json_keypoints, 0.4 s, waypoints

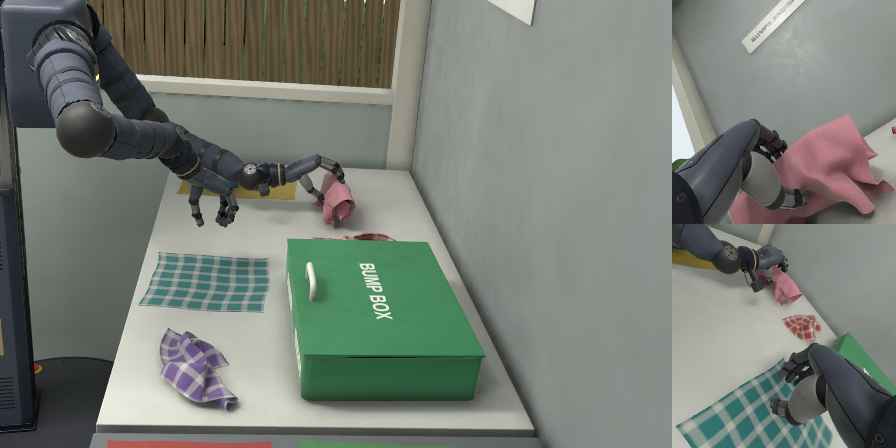R 365 -249 108, 0 0 -100, 96 28 0, 29, tips 15 25 124, 21 69 126, 4 69 125, -13 69 121, -27 71 109. L 717 16 84, 86 -13 -50, -50 8 -87, 48, tips 18 0 124, 20 -64 126, 4 -62 126, -13 -60 123, -28 -67 109. Base. Camera 187 -1924 832, 25 89 -39, 97 -23 8
{"right": {"points": [365.5, -249.6, 228.1, 341.6, -256.1, 108.2, 388.8, -242.5, 108.1], "thumb": [15.1, 24.6, 124.0], "index": [20.8, 68.6, 125.8], "middle": [4.2, 68.9, 124.8], "ring": [-12.6, 69.3, 121.4], "little": [-27.3, 71.5, 109.0]}, "left": {"points": [614.7, 31.2, 143.7, 700.6, 18.2, 54.2, 734.2, 13.1, 112.9], "thumb": [17.7, 0.1, 124.2], "index": [20.1, -63.7, 125.5], "middle": [3.9, -61.7, 126.2], "ring": [-13.0, -60.0, 122.8], "little": [-27.9, -67.3, 109.4]}, "base": [0.0, 0.0, 0.000]}

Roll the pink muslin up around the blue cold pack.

{"right": {"points": [365.1, -249.5, 228.0, 341.2, -256.0, 108.1, 388.4, -242.4, 108.0], "thumb": [15.1, 24.3, 124.2], "index": [20.9, 69.0, 125.2], "middle": [4.1, 69.3, 124.8], "ring": [-12.8, 69.1, 121.6], "little": [-27.2, 71.7, 109.0]}, "left": {"points": [600.8, 33.5, 135.4, 689.4, 20.3, 51.3, 716.1, 16.1, 96.8], "thumb": [16.1, -26.8, 123.0], "index": [20.0, -50.2, 121.1], "middle": [4.3, -53.6, 123.0], "ring": [-12.3, -54.9, 120.8], "little": [-26.9, -65.3, 109.4]}}
